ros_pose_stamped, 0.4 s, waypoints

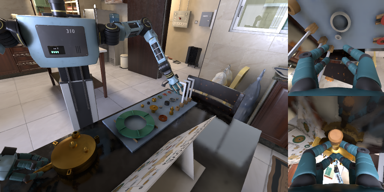R 495 -131 818, -5 78 -63, -88 -33 -34, 14, tips 18 -16 130, 19 15 130, -19 5 131, -19 -5 131. L 208 687 846, 29 50 -82, -96 13 -27, 32, tips 19 24 131, 19 -24 131, -19 -24 131, -19 24 131. Base. Camera 892 78 1302, -78 37 -51, 40 92 5
right_pose: {position: {x: 0.4951, y: -0.1307, z: 0.8181}, orientation: {x: -0.780, y: 0.453, z: 0.241, w: 0.357}}
right_gripper: {position: 0.0144}
right_thumb: {thumb_x: 0.0184, thumb_y: -0.0160, thumb_z: 0.1300}
right_index: {index_x: 0.0186, index_y: 0.0147, index_z: 0.1302}
right_middle: {middle_x: -0.0186, middle_y: 0.0051, middle_z: 0.1307}
right_ring: {ring_x: -0.0186, ring_y: -0.0052, ring_z: 0.1308}
left_pose: {position: {x: 0.2085, y: 0.6870, z: 0.8460}, orientation: {x: -0.656, y: 0.691, z: 0.084, w: 0.292}}
left_gripper: {position: 0.0319}
left_thumb: {thumb_x: 0.0186, thumb_y: 0.0240, thumb_z: 0.1313}
left_index: {index_x: 0.0186, index_y: -0.0241, index_z: 0.1314}
left_middle: {middle_x: -0.0186, middle_y: -0.0241, middle_z: 0.1309}
left_ring: {ring_x: -0.0186, ring_y: 0.0241, ring_z: 0.1314}
base: {forward: 0.0000, left: 0.0000, turn_left: 0.000}

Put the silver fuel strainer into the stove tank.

right_pose: {position: {x: 0.4949, y: -0.1305, z: 0.8185}, orientation: {x: -0.780, y: 0.453, z: 0.242, w: 0.357}}
right_gripper: {position: 0.0000}
right_thumb: {thumb_x: 0.0183, thumb_y: -0.0030, thumb_z: 0.1250}
right_index: {index_x: 0.0186, index_y: -0.0072, index_z: 0.1193}
right_middle: {middle_x: -0.0186, middle_y: -0.0166, middle_z: 0.1185}
right_ring: {ring_x: -0.0186, ring_y: 0.0166, ring_z: 0.1186}
left_pose: {position: {x: 0.2235, y: 0.6921, z: 0.8262}, orientation: {x: -0.470, y: 0.813, z: 0.174, w: 0.296}}
left_gripper: {position: 0.0311}
left_index: {index_x: 0.0186, index_y: -0.0240, index_z: 0.1314}
left_middle: {middle_x: -0.0186, middle_y: -0.0241, middle_z: 0.1312}
base: {forward: -0.0001, left: -0.0001, turn_left: 0.000}
